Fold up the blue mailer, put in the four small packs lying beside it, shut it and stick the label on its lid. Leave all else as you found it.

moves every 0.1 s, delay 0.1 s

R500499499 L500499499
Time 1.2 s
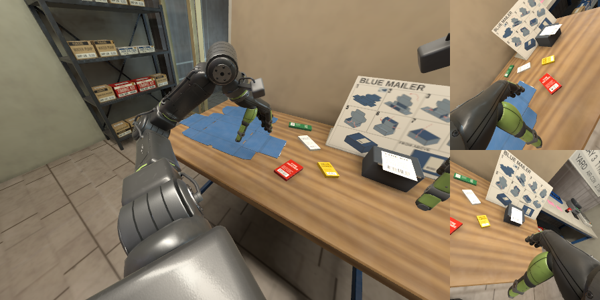C539 R582547285500600500587500549096t515488623i521606624m504606625r487607622l472604602e593513203 L522564347500600499413499451096t515512623i521394624m504394625r487393622l472396602e444562349 E560539

R500498499 L500497499
R500494499e500495501 L500494499e500496500
R500489499e500489501 L501489499e500491500
R501484499e500484500 L501484499e501487500
R501480499e500481500 L500480499e501483500
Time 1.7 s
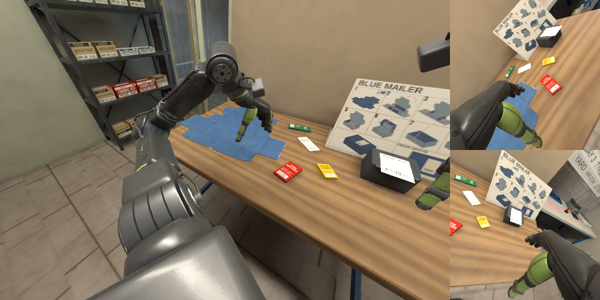C539 R582547285500600500587500549096t515488623i521606624m504606625r487607622l472604602e593513203 L522564347500600499413499451096t515512623i521394624m504394625r487393622l472396602e443562349 E560539

R500476498e499478501 L500475499e500478500
R500472498e498476501 L500472499e499472500
R500473499e498477501 L500473498e499474500
R500479499e499480501 L500478498e500481500
R500481499e500481501 L501480499e501483500
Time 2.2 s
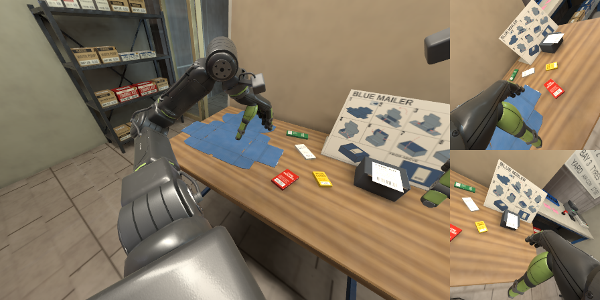C539 R582545285500600500587500549096t515488623i521606624m504606625r487607622l472604602e593512203 L522562347500600499413499451096t515512623i521394624m504394625r487393622l472396602e443559349 E560539

R500479499e500480501 L501479499e500481500
R500479499e500479501 L500479499e500482500
R500479499e500479501 L500479499e501482500
R500478498e500479501 L500478499e501481500
R500477498e499478501 L500476499e500479500
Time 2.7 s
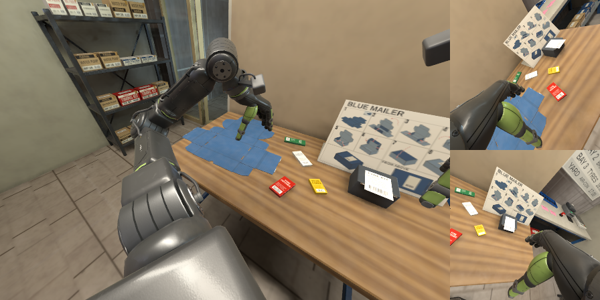C539 R582546285500600500587500549096t515488623i521606624m504606625r487607622l472604602e593512203 L522562347500600499413499451096t515512623i521394624m504394625r487393622l472396602e443560348 E560539

R500479498e499479501 L500478498e500481500
R499479499e499479501 L500478498e500481500
R499480499e500480501 L500479498e501483500
R500479499e500480501 L500479499e501483500
R500479498e500480501 L500479499e501482500
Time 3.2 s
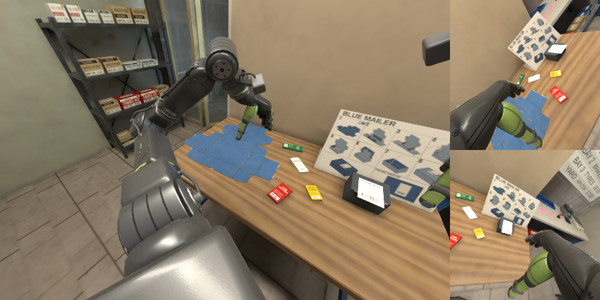C539 R582546285500600500587500549096t515488623i521606624m504606625r487607622l472604602e593512203 L522562347500600499413499451096t515512623i521394624m504394625r487393622l472396602e443560348 E560539

R500478498e499479501 L500478499e500481500
R499479498e500480501 L500479498e500482500
R499479498e500479501 L499478498e500482500
R500478498e499478501 L499478498e500481500
R500478499e499479501 L500478498e500481500
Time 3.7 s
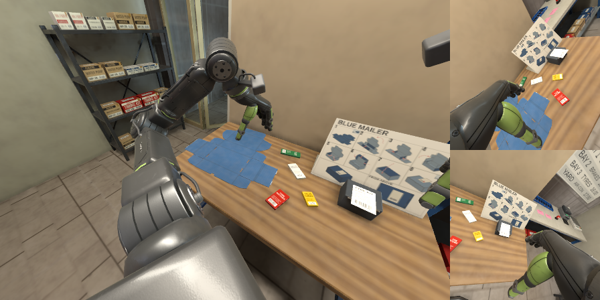C539 R582546285500600500587500549096t515488623i521606624m504606625r487607622l472604602e592512203 L522562347500600499413499451096t515512623i521394624m504394625r487393622l472396602e443560348 E560539

R499481499e500481501 L500481498e501484500
R499486498e501483501 L500485499e502490500
R500491498e501488501 L499490499e502495500
R500495498 L499495498
hold
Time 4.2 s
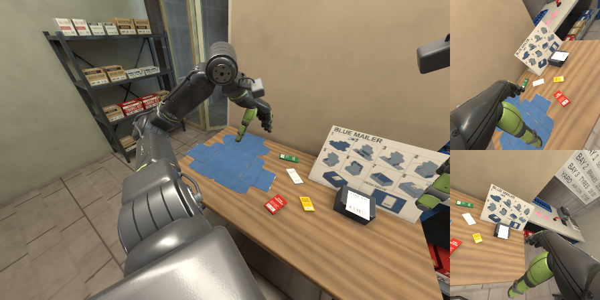C539 R582548285500600500587500549096t515488623i521606624m504606625r487607622l472604602e593513203 L522564347500600499413499451096t515512623i521394624m504394625r487393622l472396602e443563348 E560539

hold
hold
hold
hold
B500503502
B501509507
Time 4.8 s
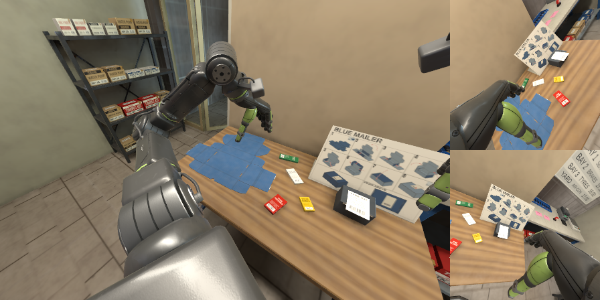C539 R582547285500600500587500549096t515488623i521606624m504606625r487607622l472604602e593513203 L522564347500600499413499451096t515512623i521394624m504394625r487393622l472396602e443562349 E560539

B502517512
B503524517
L498500503 B504530521
B505535525
B505540529
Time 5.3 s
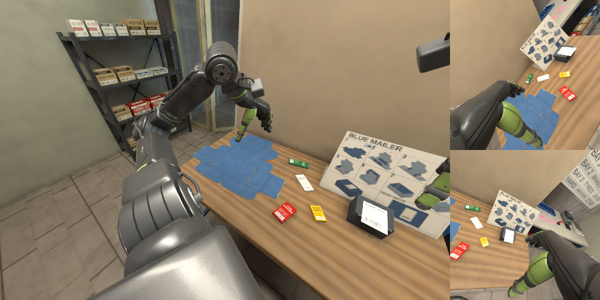C539 R582547285500600500587500549096t515488623i521606624m504606625r487607622l472604602e592513204 L522564347500600499413499451096t515512623i521394624m504394625r487393622l472396602e443562349 E560539

B505545532
B505550535
B506553537
B506555539
B506557541
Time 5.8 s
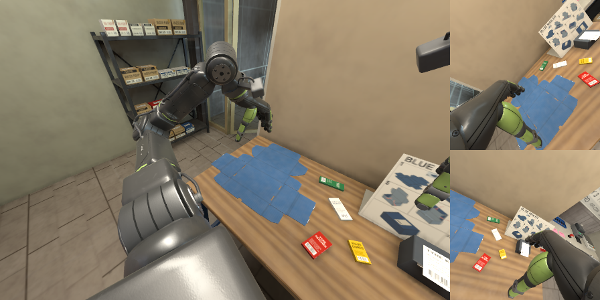C539 R581547285500600500587500549096t515488623i521606624m504606625r487607622l472604602e592512208 L522564347500600499413499451096t515512623i521394624m504394625r487393622l472396602e440562351 E560539

B506558541
B506558541
B506557541
B506556540
B506553537
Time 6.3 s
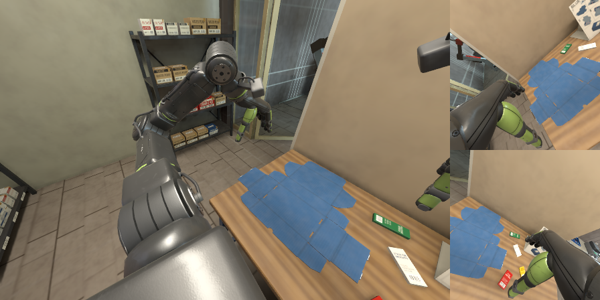C539 R581547285500600500587500549096t515488623i521606624m504606625r487607622l472604602e592512207 L522564347500600499413499451096t515512623i521394624m504394625r487393622l472396602e440562350 E560539

B505550535
B505546533
B505541530
B504536526
B503531522
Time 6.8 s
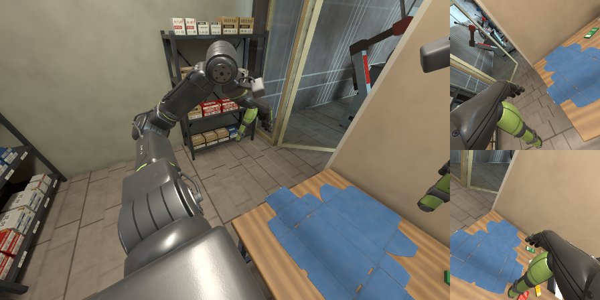C539 R582547284500600500587500549096t515488623i521606624m504606625r487607622l472604602e593512202 L522564346500600499413499451096t515512623i521394624m504394625r487393622l472396602e443561348 E560539

B503525517
B503518513
B502511508
hold
hold
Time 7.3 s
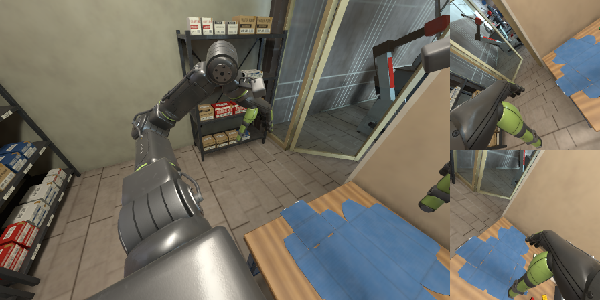C539 R582547284500600500587500549096t515488623i521606624m504606625r487607622l472604602e594513201 L523564346500600499413499451096t515512623i521394624m504394625r487393622l472396602e443561347 E560539

hold
hold
hold
hold
hold
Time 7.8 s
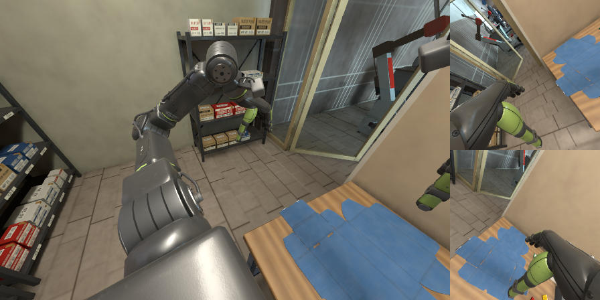C539 R582547285500600500587500549096t515488623i521606624m504606625r487607622l472604602e593513203 L522564347500600499413499451096t515512623i521394624m504394625r487393622l472396602e443562349 E560539

hold
hold
hold
E498500
E484503
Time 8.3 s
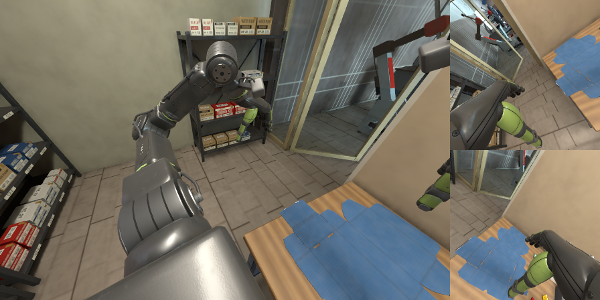C539 R582547285500600500587500549096t515488623i521606624m504606625r487607622l472604602e593513203 L522564347500600499413499451096t515512623i521394624m504394625r487393622l472396602e443562349 E560539

E456508
E422515
E390521
E368525
E359527
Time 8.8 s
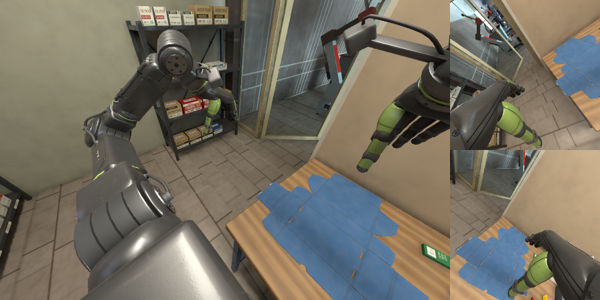C543 R557546310500600500565500576096t515488623i521606624m504606625r487607622l472604602e595511237 L480562348500600499435499424096t515512623i521394624m504394625r487393622l472396602e405560323 E541542

E363526
E381523
E409517
E445510
hold
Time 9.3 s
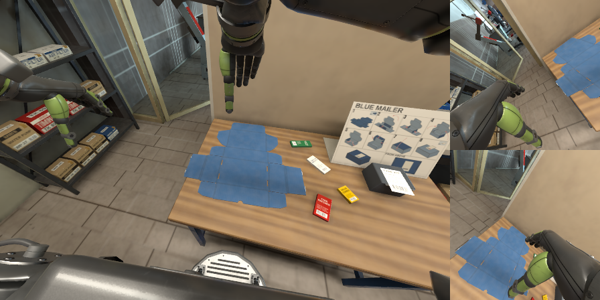C549 R499543330500600500509500600096t515488623i521606624m504606625r487607622l472604602e573509292 L414560316501600499490499400096t515512623i521394624m504394625r487393622l472396602e368558252 E505549

hold
hold
hold
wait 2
B499500500
B491503498
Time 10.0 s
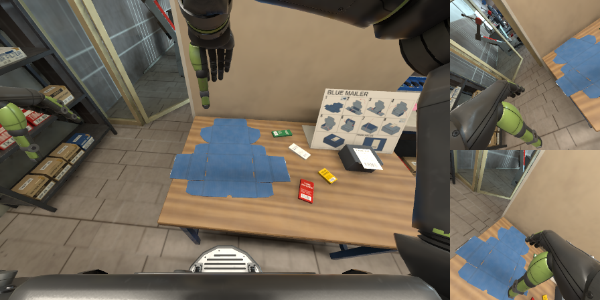C550 R490543329500600500500500600096t515488623i521606624m504606625r487607622l472604602e566508299 L406559308501600499500499400096t515512623i521394624m504394625r487393622l472396602e366557240 E500550

B476508495
B463513492
B456516491
B457515492
B466511493
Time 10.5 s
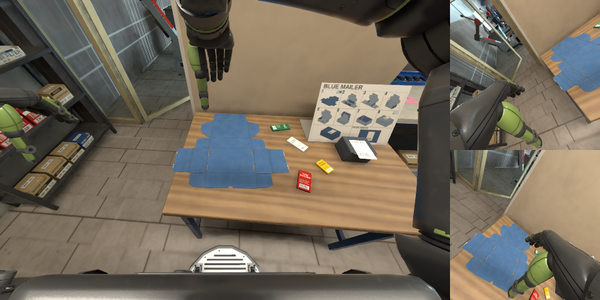C550 R489542328500600500500500600096t515488623i521606624m504606625r487607622l472604602e565508296 L406559307501600500500500400096t515512623i521394624m504394625r487393622l472396602e365559238 E500550

B483506496
hold
hold
hold
hold
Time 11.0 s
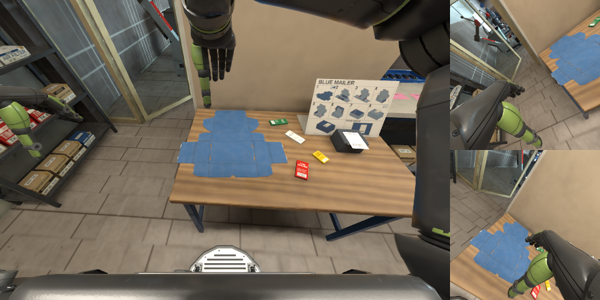C550 R490544330500600499500501600096t515488623i521606624m504606625r487607622l472604602e567508298 L407560309500600498500498400096t515512623i521394624m504394625r487393622l472396602e366557239 E500550

hold
hold
hold
hold
hold
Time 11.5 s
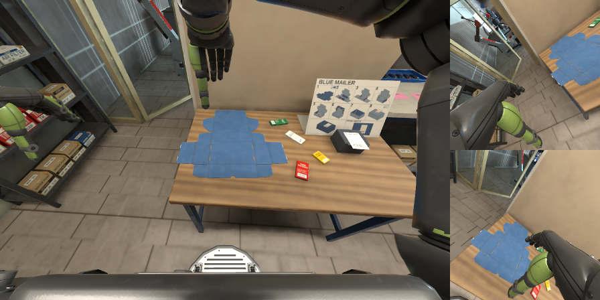C550 R490543329500600500500500600096t515488623i521606624m504606625r487607622l472604602e567508299 L407559308501600500500500400096t515512623i521394624m504394625r487393622l472396602e367558241 E500550

hold
Lm500503500
Li498500500m500520498r500513502l500503502
Li496500500m500547483r501546492l502524507
Li495500500m502556459r502561468l506556494
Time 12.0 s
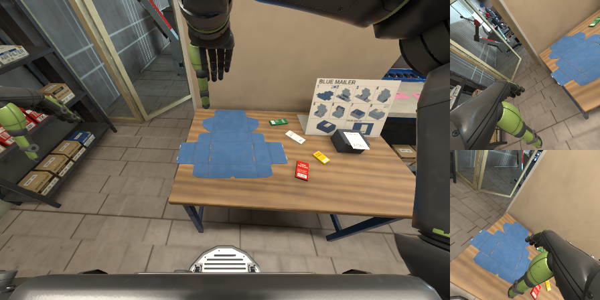C550 R490543329500600500500500600096t515488623i521606624m504606625r487607622l472604602e566508299 L406559308501600499500499400096t515512623i520394624m504406624r488401623l472398603e366558240 E500550

Lm502540454r502550450l507561465
Li498500500m502516467r501521456l504539454
Lr501505475l502510464
Lm500501495l500500488
Lm500500498r501500496l501500498
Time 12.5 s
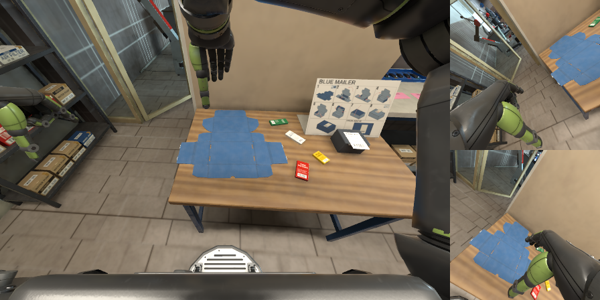C550 R490543329500600500500500600096t515488623i521606624m504606625r487607622l472604602e566508299 L406559308501600499500499400072t515512623i516395624m506456576r490460569l478461563e366557240 E500550

Rm500497500 Lm500500499r500500498l501500498
Ri498500500m500480498r500487501l500497502 Ll501500498
Ri496500500m500453483r500460494l502476507
Ri495500500m502444459r502439468l506444494 Ll500500499
Rm502460454r503448451l507439465
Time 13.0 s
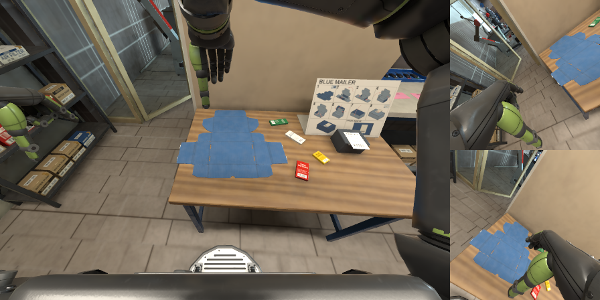C550 R490543329500600500500500600085t515488623i518605624m504571617r487579620l473590608e566508299 L406559308501600499500499400072t515512623i516395624m506456574r490460566l479462561e366557240 E500550

Ri498500500m502484467r502475452l504461454
Rr501495473l502490464 Ll500499499
Rm500499495l500500488
Rt500502501i499498501l501501494 Lt500498501i500502501
R511513507500498500500t500512501i500489501m500500499 L508512512499502500500t500488501i500511501
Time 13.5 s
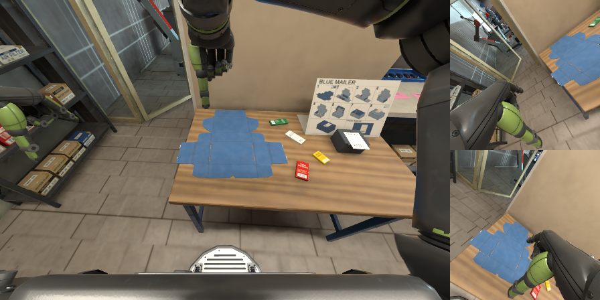C550 R490543329500600500500500600072t515488623i516605624m506544575r490540567l478538563e566508299 L406559308501600499500499400072t515512623i516395624m506456574r490460566l479461560e366557240 E500550

R526531518499496500500i500488501 L517529529499505501500
R535543526497495500500t500512501i500490500 L522539539499506501500t500487501
R538546528497494500500t500511501i500491502m500500499r500500499l500500499 L524541542498506501500t500494500i499503500e509428506
R536545526498494499500t500498498i500498500m501500500r500500499l500500501 L524541542498507501500t500494500i500514501m500500499r500500498l500500499
R535544525499494499500t500498500i500498500m500500501l500500501e530529499 L524541541499507500500t500500499i500504500m500500501r500500499l501500500
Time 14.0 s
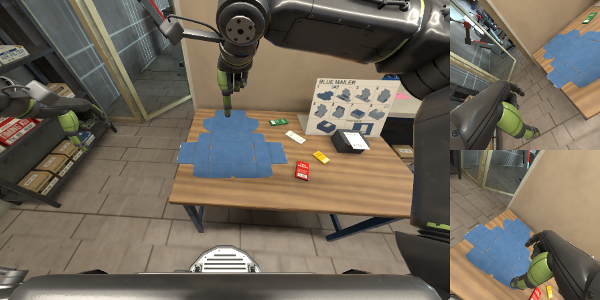C550 R504562341501600497492504600048t515504625i515590626m506544574r490540566l479539559e583524302 L415577325499600494491494401051t515498625i515407625m506456574r490460566l479461560e370527244 E500550

R534544526498495500500t500512500i500485499m500500499r500500499l500500499e529528497 L523542541500507500500t500490500i500513500m500500499r500500499l500500499
R534544526498495500500t500501500i500499500m499500500r500500501l501500500 L523542541500507500500t500504499i500495500
R535544526498494500500t500512500i500490500m500500498r500500499l500500498 L525542541499507500500t500502500m501500500r500500501l500500501
R536545526498494500500t500494499i500510499m500500501r500500501l500500501 L525542541499507500500m500500501
R536544525499495500500 L525541540500507500500
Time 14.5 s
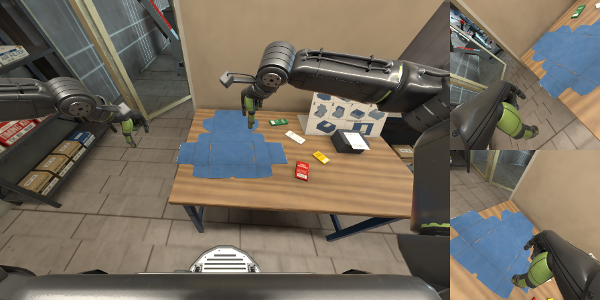C550 R522587355502600492481508598038t515509625i515581626m506544573r490540565l479539559e597540299 L427600348497600491479490403048t515497625i515411626m506456574r490460566l478461559e386518274 E500550

R536544525499495499500e512523495 L525541540500507500500
R535544525499494499500e508520496 L524542541499507500500
R533542525499494500500 L522540539499506500500e539527545
R524529517499497500500 L515526526500504500500e534511531
R511511507500499500500 L507508511e518502514
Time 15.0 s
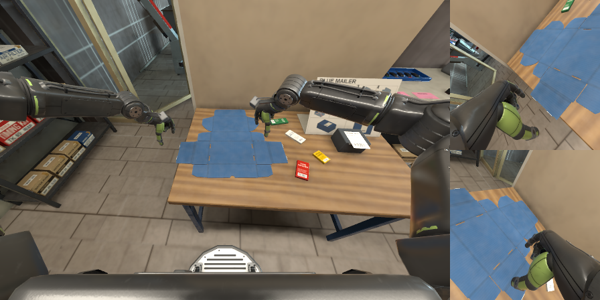C550 R541610369504599489471511595049t515503624i515590625m506544574r490540566l478539560e601550297 L439621368495599487467486406049t515497625i515410626m506456574r490460566l478461560e403529297 E500550

Le505500503
hold
hold
hold
L501500500
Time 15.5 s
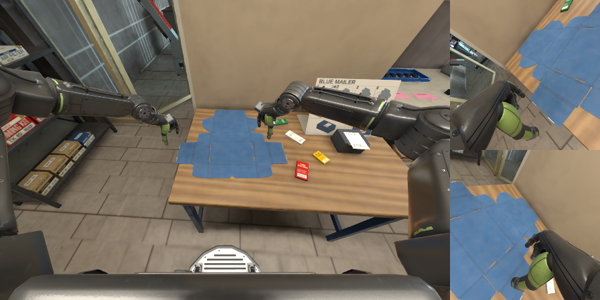C550 R542612370504599490471511595049t515503624i515590625m506544574r490540566l478539560e601551297 L439622370495599488467488407049t515497625i515410626m506456574r490460566l478461560e404529298 E500550

R500499499
R499498499
hold
hold
hold
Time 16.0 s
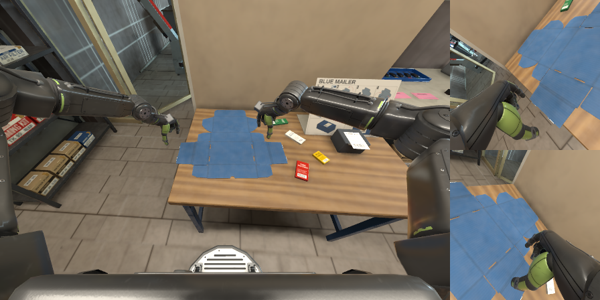C550 R541612370504599490471511595049t515503624i515590625m506544574r490540566l478539560e601551297 L439623370495599488467487407049t515497625i515410626m506456574r490460566l478461560e404529298 E500550

hold
L498498499501500500500
L492496499502500500500
L485494499503500501500
L479492499505501502500
L472489499506501503500e489493489
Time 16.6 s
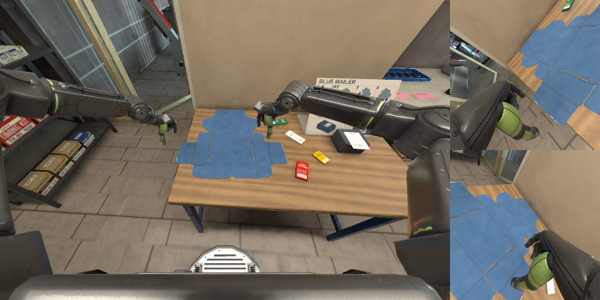C550 R541612370504599490471511595049t515503624i515590625m506544574r490540566l478539560e601551297 L435621370494599492467490406049t515497625i515410626m506456574r490460566l478461560e401527295 E500550

L466487497507500503500e487491486
L463486494508501503500e484491483
L459486491509501503500e481491479
L457486487509502502500e479492475
L457487482510502502500e476494470
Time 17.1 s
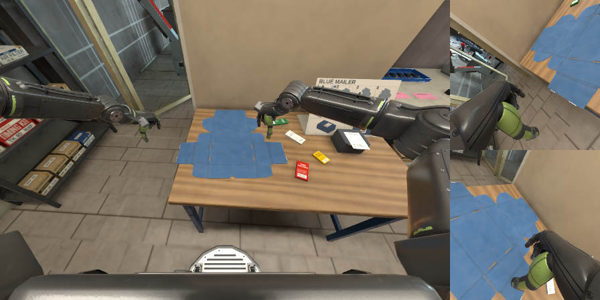C550 R541612370504599490471511595049t515503624i515590625m506544574r490540566l478539560e601551297 L415615369489599507465503406049t515497625i515410626m506456574r490460566l478461560e392521284 E500550

L460489478510502501500e475497467
L465491473510503499500e475500465
L472495468511504497500e476503463
L481499464511506496500e476508461
L493503462511507494500e477513461
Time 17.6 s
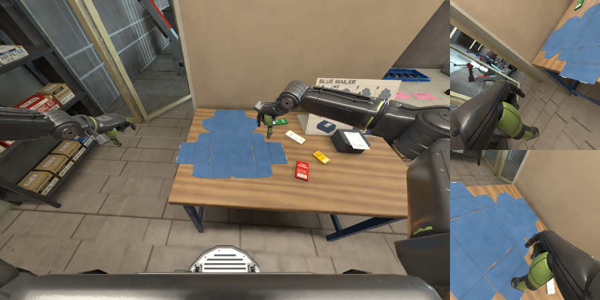C550 R541611370504599490471511595049t515503624i515590625m506544574r490540566l478539560e601551297 L396611357493596527460522411049t515497625i515410626m506456574r490460566l478461560e378522263 E500550

L506506461512508491500
L513508464512509493500e481526463
L514512472511510500500e484532468
L512514483510509507500e486540470
L503514497507503508500e489549475
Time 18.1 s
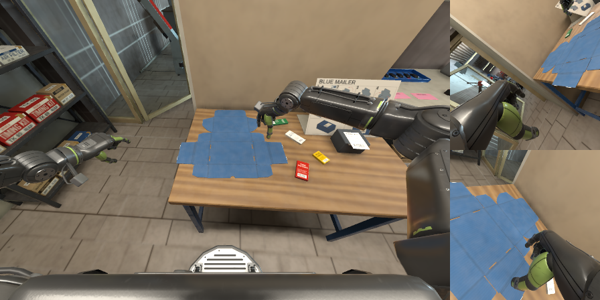C550 R542612371504599490471511595049t515503624i515590625m506544574r490540566l478539560e601551298 L400615341506588548448544426049t515497625i515410626m506456574r490460566l478461560e367538243 E500550

R501499499e500504500 L490513511503494503500e494552483
L482513519499488497500e499552491
L485515523497487494500e502552500
L494515527497488492500e507553507
L506515531496490492500e512553517
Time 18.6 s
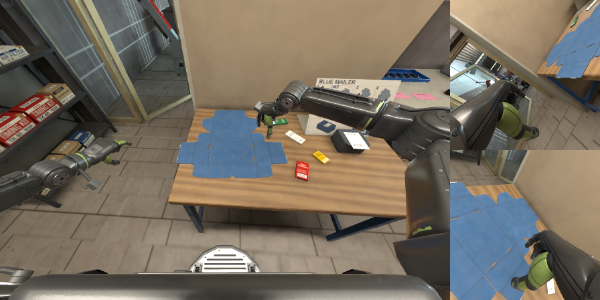C550 R542612371504599489471511595049t515503624i515590625m506544574r490540566l478539560e601552298 L395623348500587550457545422049t515497625i515410626m506456574r490460566l478461560e366561239 E500550

L513515534494491491500e516549525
L519513536493492489500
L524510537491492487500
L531506537490494487500
L538501536490496488500e528520545
